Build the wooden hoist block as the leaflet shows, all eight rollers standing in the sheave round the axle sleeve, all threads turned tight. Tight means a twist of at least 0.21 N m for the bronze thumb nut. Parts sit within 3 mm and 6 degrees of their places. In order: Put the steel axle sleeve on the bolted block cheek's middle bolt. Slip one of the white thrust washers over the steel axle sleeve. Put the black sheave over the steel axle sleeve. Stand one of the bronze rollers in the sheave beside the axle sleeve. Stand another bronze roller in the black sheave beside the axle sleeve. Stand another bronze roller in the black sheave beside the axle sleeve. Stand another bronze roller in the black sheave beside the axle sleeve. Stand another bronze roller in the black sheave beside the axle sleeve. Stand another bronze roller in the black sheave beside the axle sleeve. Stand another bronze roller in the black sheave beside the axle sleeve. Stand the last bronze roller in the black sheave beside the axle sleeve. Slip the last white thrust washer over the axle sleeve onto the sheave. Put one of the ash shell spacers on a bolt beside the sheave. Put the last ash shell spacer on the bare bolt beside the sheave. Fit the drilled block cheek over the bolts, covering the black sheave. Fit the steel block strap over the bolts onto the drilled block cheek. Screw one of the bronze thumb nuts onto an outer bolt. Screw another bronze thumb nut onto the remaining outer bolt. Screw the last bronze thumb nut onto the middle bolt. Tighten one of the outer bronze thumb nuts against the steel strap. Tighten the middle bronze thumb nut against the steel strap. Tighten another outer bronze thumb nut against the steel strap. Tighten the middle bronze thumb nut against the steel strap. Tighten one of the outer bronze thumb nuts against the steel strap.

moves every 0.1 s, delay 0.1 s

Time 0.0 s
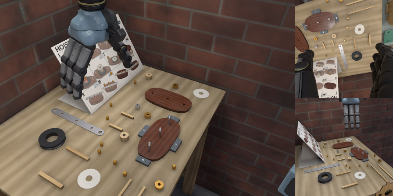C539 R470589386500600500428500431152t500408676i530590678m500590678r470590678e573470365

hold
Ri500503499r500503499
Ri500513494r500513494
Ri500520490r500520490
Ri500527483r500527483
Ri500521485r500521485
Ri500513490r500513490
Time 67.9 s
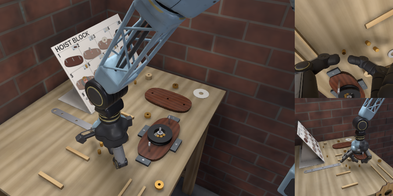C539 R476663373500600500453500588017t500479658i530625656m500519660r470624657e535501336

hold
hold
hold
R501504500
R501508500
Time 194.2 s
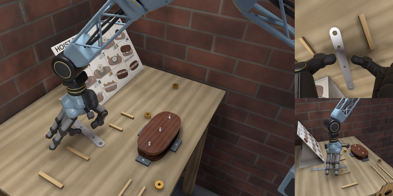C539 R446661404502600499418501442035t500469658i530625657m500528660r470622659e530518377

R488502516500484502500
R483505522500490501500
R483509522500495501500
R489512514
R495510506
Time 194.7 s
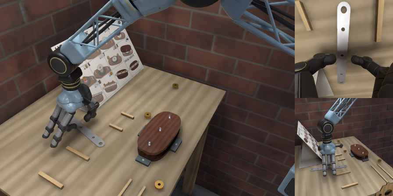C539 R438665414501600499433500426035t500469658i530625657m500528660r470622659e528528384

hold
hold
R501499500
hold
hold
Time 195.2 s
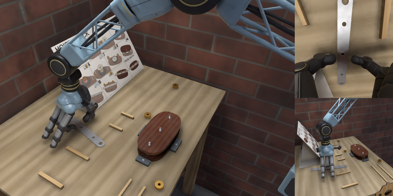C539 R438666414500600500432500426035t500469658i530625657m500528660r470622659e527529384

R500504501
R501508501
R501510501
R500509500
R500505500
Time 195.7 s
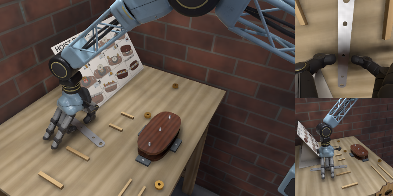C539 R438669415500600500432500426035t500469658i530625657m500528660r470622659e526532385

hold
hold
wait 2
Rt500504500m500496500r500502498
Rt500505500m500495500
Rt500505500m500495500
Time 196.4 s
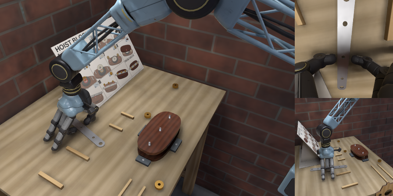C539 R438670415500600500432500426031t500471658i530625657m500526660r470622660e526532385

Rt500504500m500495500r500503497
Rm500495500
Rt500503500m500495500
Rt500499499m500499499
Rt500502497i500497503m500495497r500503498
Rt500502498i500494505r500501499
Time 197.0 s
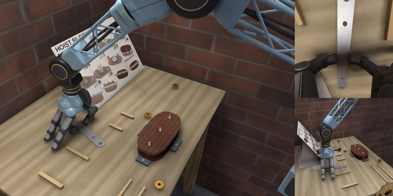C539 R438670415500600500432500426022t500475658i530625657m500520660r470621661e526532385

Rt500504498i500494505m500493497r500499500
Rt500505498i500495504r500496503
R501499500i500494504m500492497r500493505
R501498500t500506498i500494505m500491497r500493505
R500497500t500506497i500493505m500490496r500493505
